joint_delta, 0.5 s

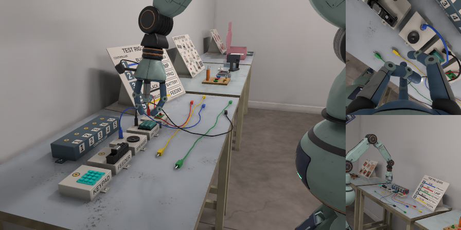R joints 3 29 103 18 39 62, 497 17 124, 6 19 -98, 19 -97 -17, 28, tips 0 28 102, 16 10 147, -16 10 147. Torso joints 284. Base. Camera 191 722 378, 29 -90 -33, -95 -31 0

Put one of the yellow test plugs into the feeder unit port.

R655628507826655176499i499500500m500500500 B500500500
